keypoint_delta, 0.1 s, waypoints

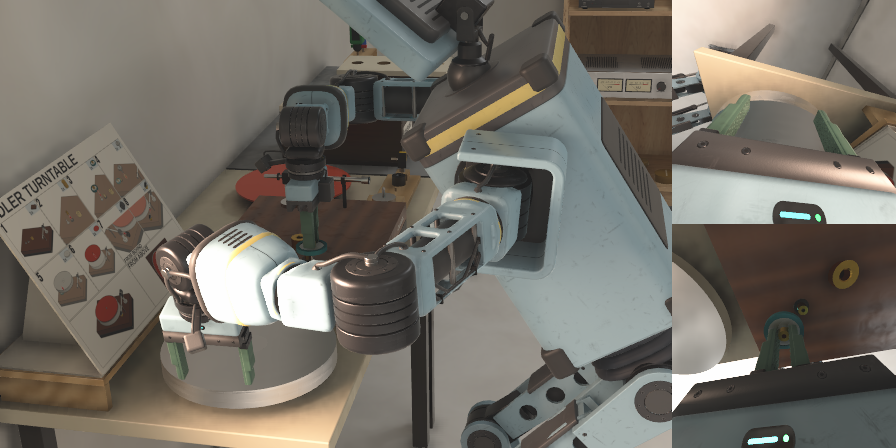R -77 723 1656, 1 100 0, 24 0 97, 15. L -208 756 1267, 4 98 22, -98 -1 21, 90. Base. Camera 856, -2 39 92, 100 5 0

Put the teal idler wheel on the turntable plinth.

R501518500503499515496499487 L500500499500500503500500501 B500500500
